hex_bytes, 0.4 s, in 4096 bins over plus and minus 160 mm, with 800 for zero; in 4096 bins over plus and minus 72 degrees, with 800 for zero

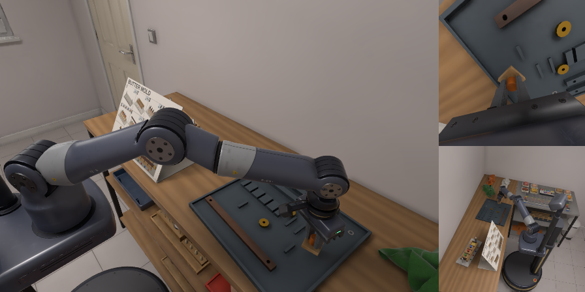R 242 567 395, 10 99 4, -39 0 92, 20. Base. Camera 649, 0 57 82, 100 0 0

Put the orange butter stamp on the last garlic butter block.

883D2B5F480F804853E74800800800
